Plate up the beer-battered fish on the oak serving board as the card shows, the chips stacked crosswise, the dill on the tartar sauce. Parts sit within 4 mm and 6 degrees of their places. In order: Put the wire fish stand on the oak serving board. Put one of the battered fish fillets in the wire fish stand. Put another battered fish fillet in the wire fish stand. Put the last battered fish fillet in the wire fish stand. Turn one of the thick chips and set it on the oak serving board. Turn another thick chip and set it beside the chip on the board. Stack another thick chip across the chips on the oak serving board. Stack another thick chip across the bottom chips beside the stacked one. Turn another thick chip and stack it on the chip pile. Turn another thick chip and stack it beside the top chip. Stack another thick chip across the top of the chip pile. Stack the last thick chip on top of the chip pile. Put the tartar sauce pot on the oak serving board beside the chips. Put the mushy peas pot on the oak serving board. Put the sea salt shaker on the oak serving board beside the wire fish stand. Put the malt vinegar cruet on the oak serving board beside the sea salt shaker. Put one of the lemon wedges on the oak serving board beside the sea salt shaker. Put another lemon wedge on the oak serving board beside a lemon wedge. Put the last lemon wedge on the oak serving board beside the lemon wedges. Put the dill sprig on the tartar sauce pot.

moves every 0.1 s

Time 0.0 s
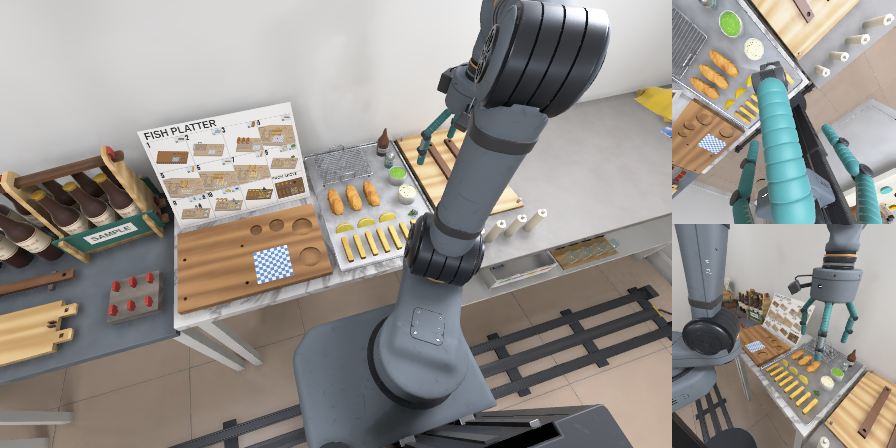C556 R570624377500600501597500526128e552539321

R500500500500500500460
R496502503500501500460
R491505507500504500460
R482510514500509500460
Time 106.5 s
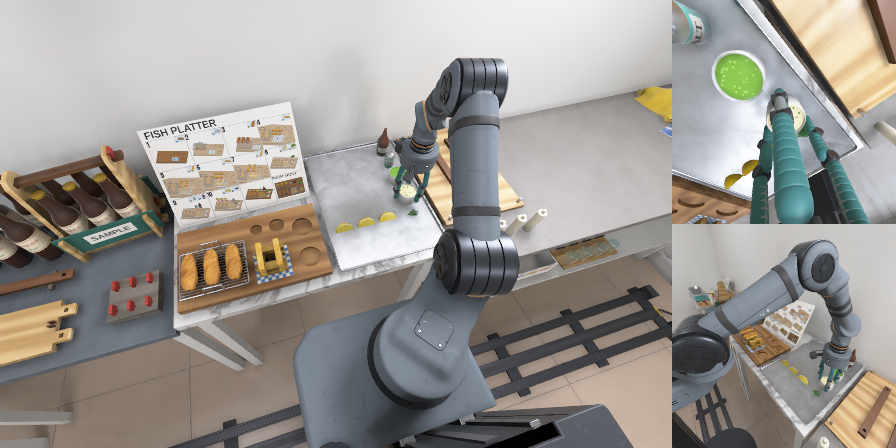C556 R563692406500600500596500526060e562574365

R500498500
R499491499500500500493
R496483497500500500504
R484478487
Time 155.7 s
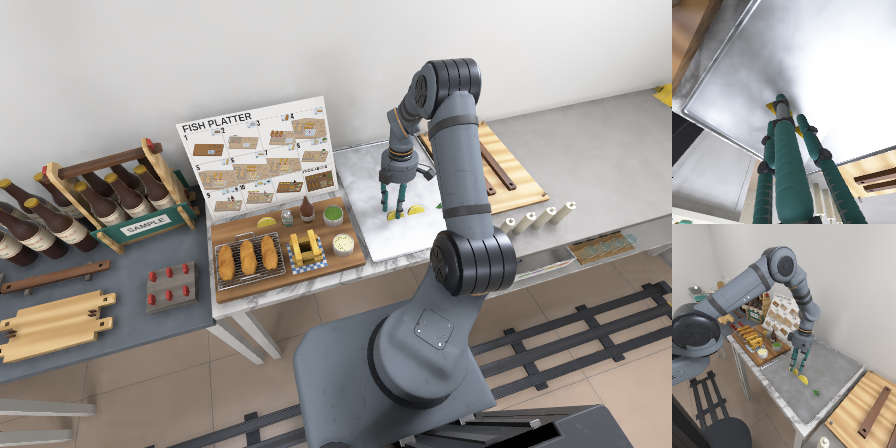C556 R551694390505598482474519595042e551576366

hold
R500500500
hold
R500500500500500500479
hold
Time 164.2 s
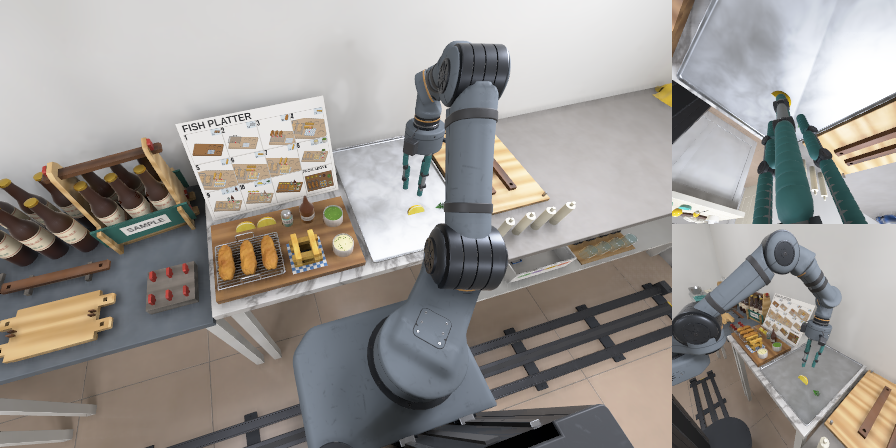C556 R566677397505598481474520595041e559569364

R507530496
R501518497
R499508498501500500500
R500502499
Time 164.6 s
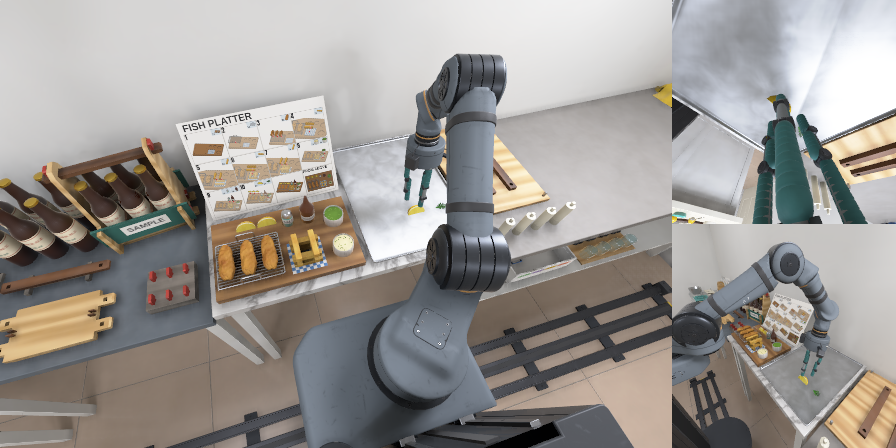C556 R568686396505598481474520595041e561574366

hold
hold
hold
R501509499
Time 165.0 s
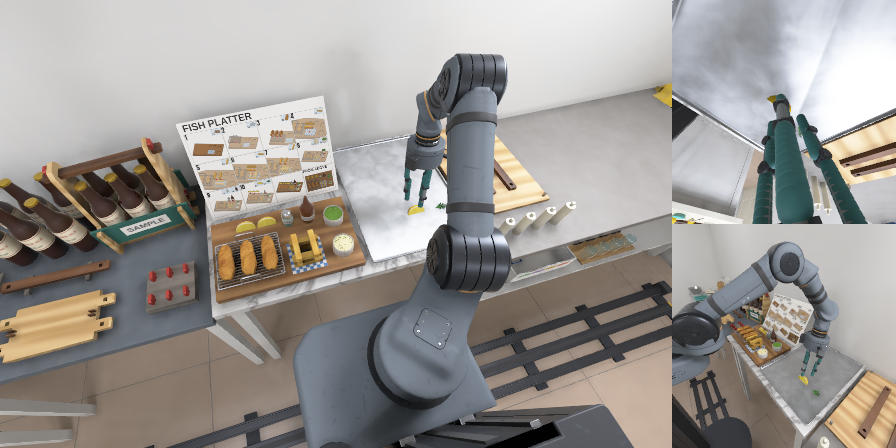C556 R568686396505598482474519595041e561573366

R502518498
R501520498
R500515498
R500508498
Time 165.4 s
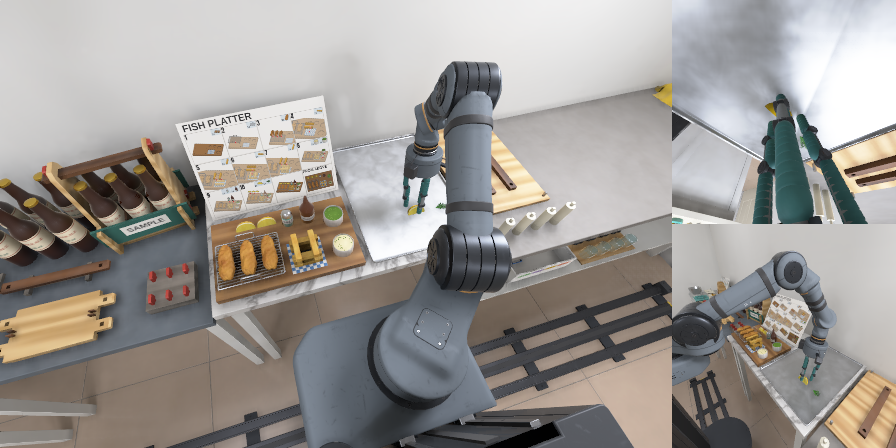C556 R569694395505598481474520595041e562578368

hold
hold
hold
R500500500500500500479
hold
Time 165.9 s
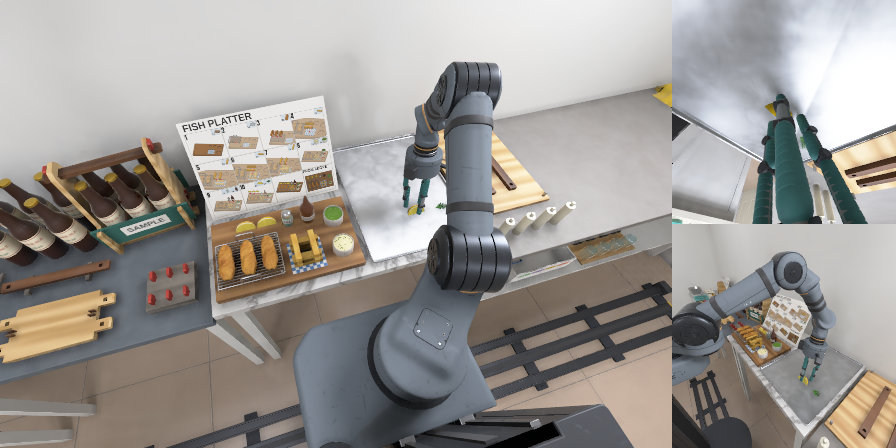C556 R569694395505598482474519595040e562578368

hold
hold
hold
R500498501
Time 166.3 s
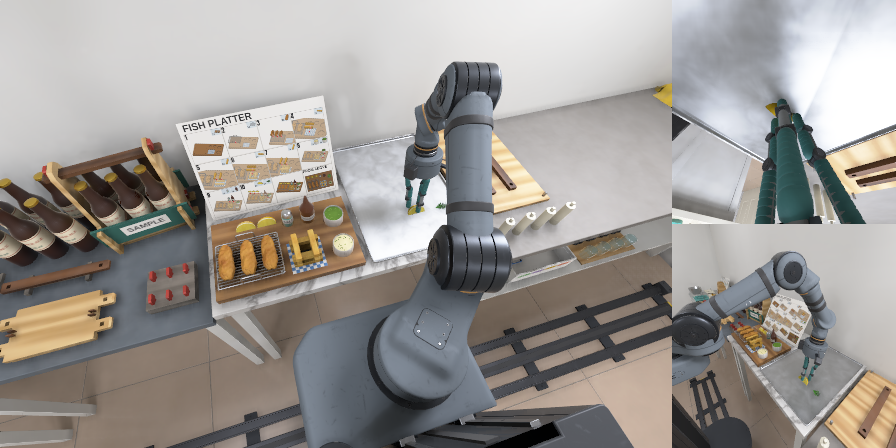C556 R569694395505598482474519595025e562578369

R500490500
R498479500500501500494
R493463499
R485452497500500500500
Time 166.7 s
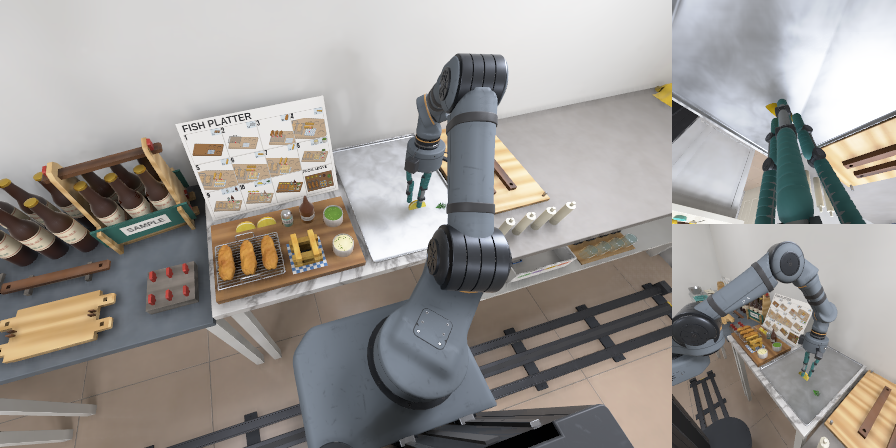C556 R567685395505598482475519595025e561571365

R470452495e483472479
R457458492
R447470491
R439482491
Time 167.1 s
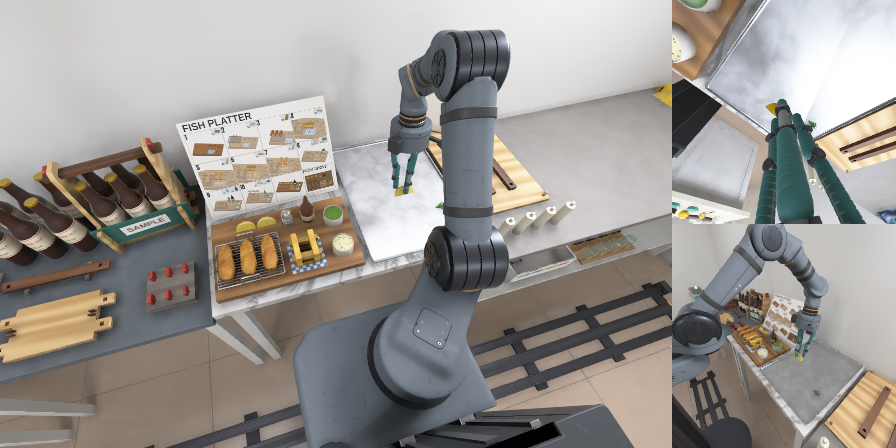C556 R550666392505598483475518595025e551560357

R436490490
R436494490
R436496489
R437496490
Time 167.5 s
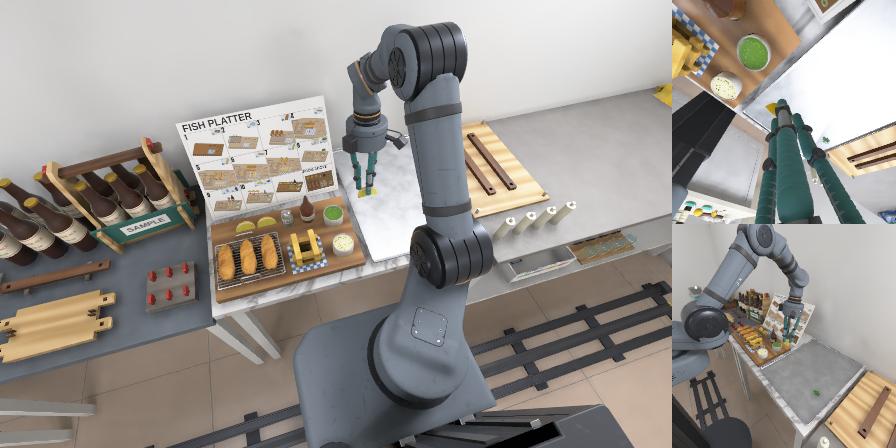C556 R522663388505598482475519595025e534558355

R437496490
R436496490
R436496490
R437496490
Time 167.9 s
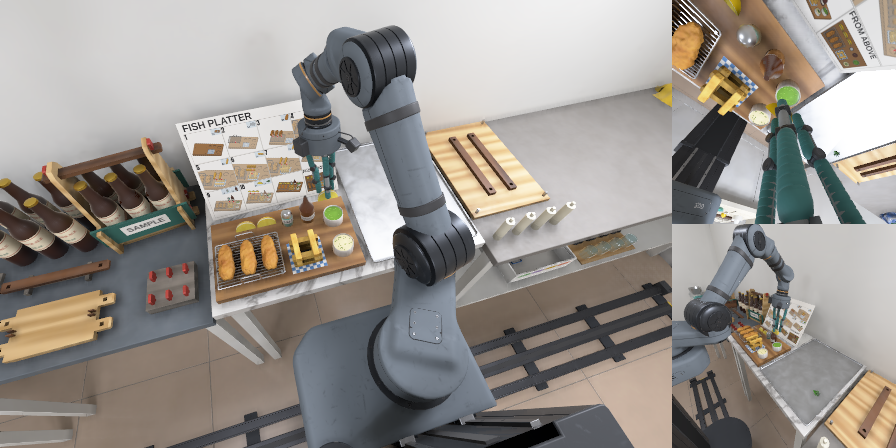C556 R497661384505598481475519595025e516559353

R437496491
R436496491
R436496490500500500500
R436496490
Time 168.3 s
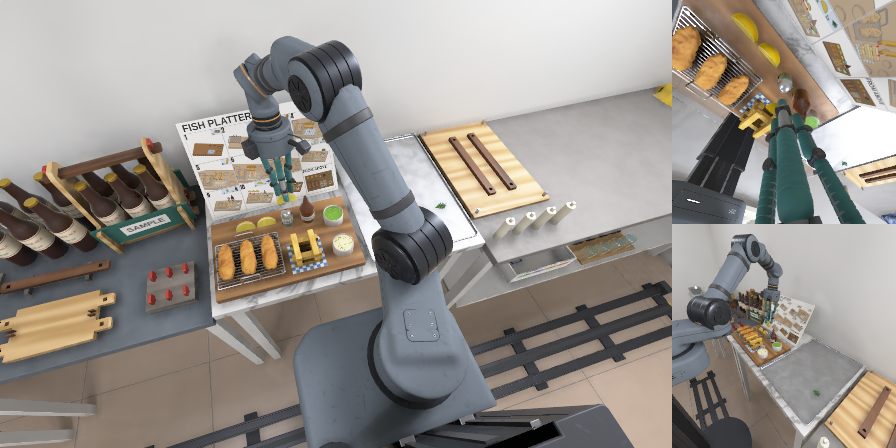C556 R469659380505598481475520595025e497564352

R437497490
R437500490
R438508491
R440518492
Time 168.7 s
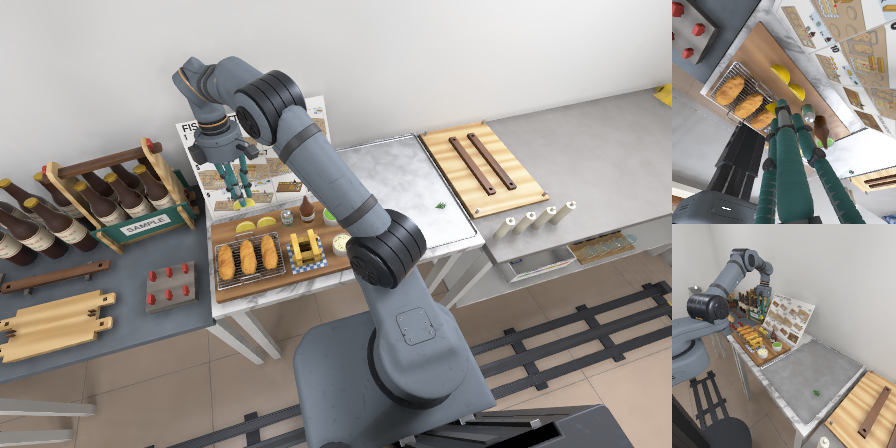C556 R438659375506598480475520595025e476575351

R448532493
R459544495501499501500
R475549498
R488546501
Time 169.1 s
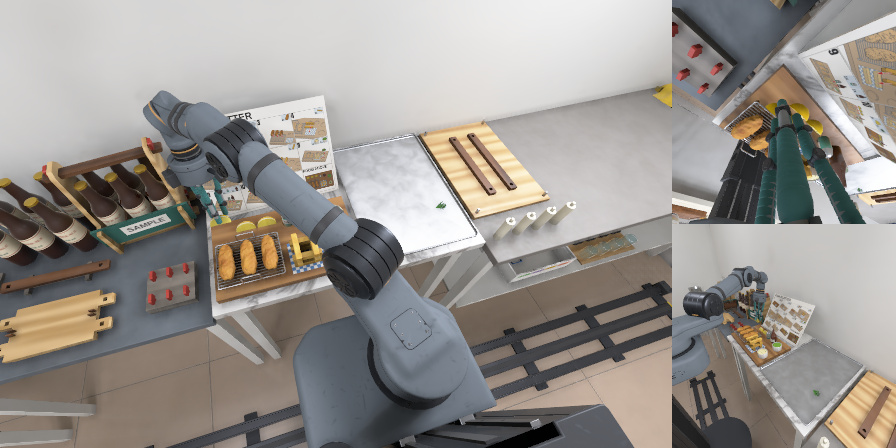C556 R420677372507598480474521594025e460595349

R496533502
R499519503
R500508502
hold
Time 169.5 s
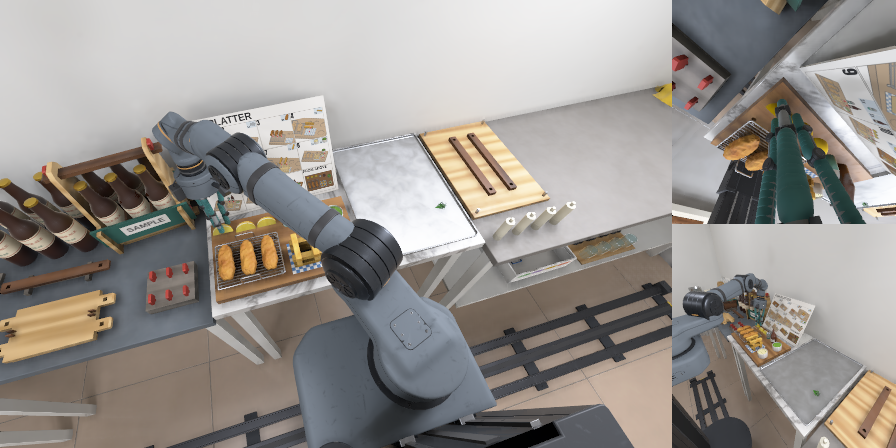C556 R419687372506598481474520595025e459601350

hold
hold
hold
R501504500
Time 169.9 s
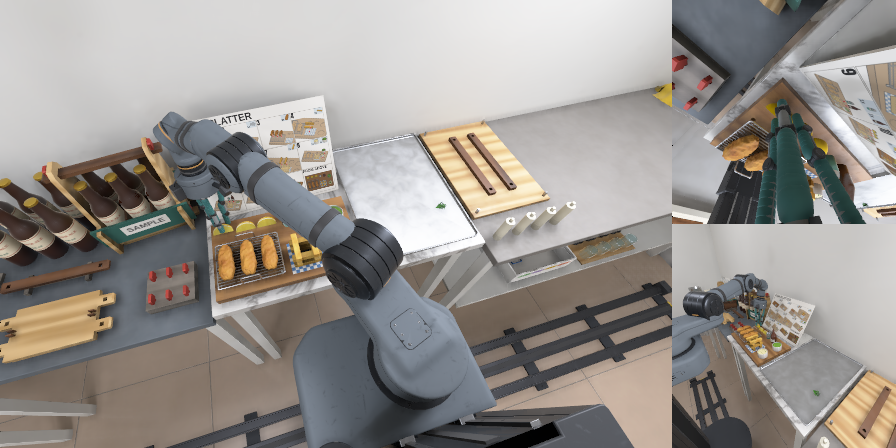C556 R419687373505598481474519595025e459601350

R501507500
R501508499
R500506500
R500503500500500501500
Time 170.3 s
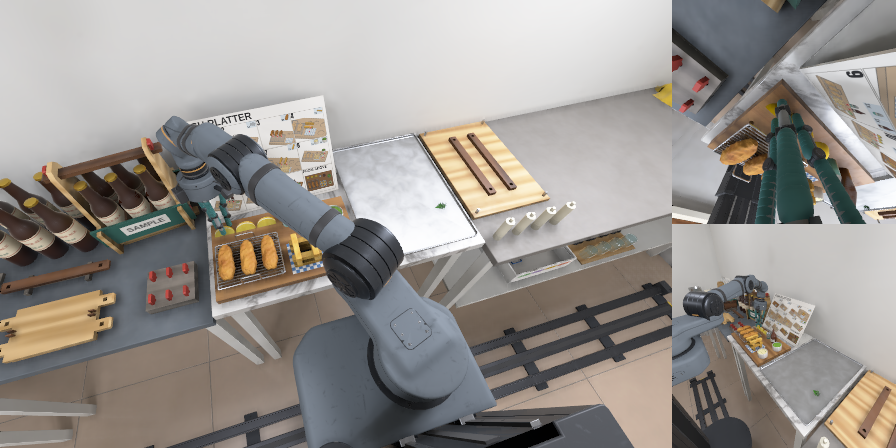C556 R419689372505598481474520595025e459603350

hold
hold
R500500500
hold
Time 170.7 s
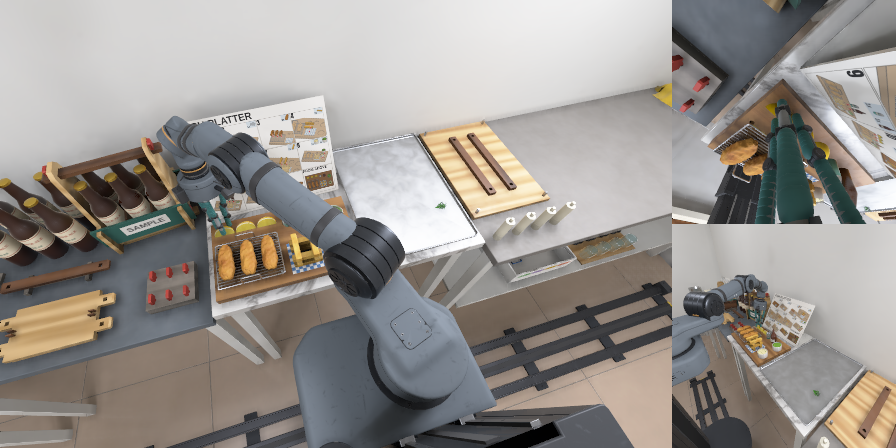C556 R419689372505598481474520595025e460602350

hold
hold
R500501501500500500517
hold
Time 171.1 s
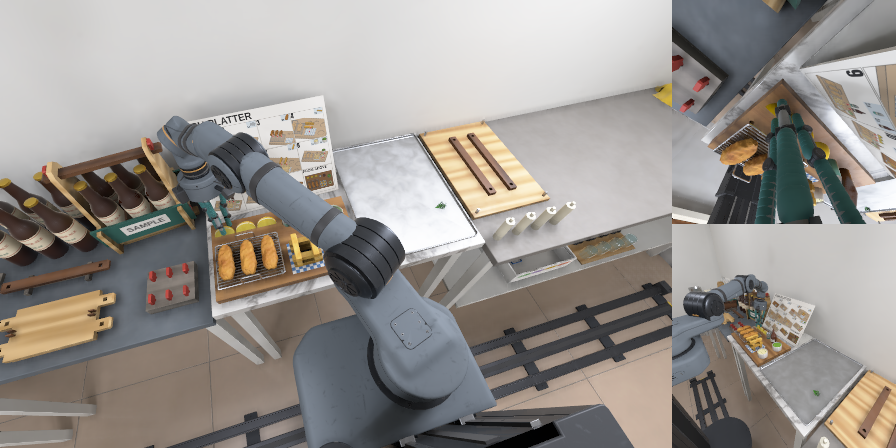C556 R419689372505598481474520595027e460602350

hold
hold
hold
hold
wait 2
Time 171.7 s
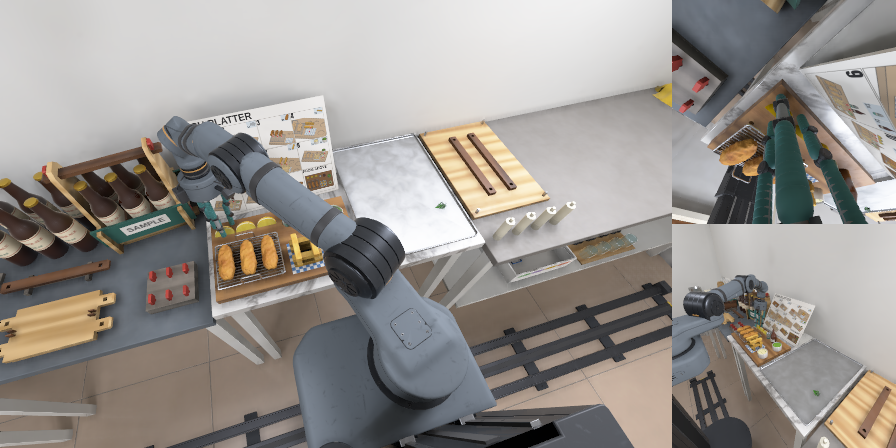C556 R419689372505598481474519595042e460602350

R500491500
R500480500
R504464500
R511453501500501499500
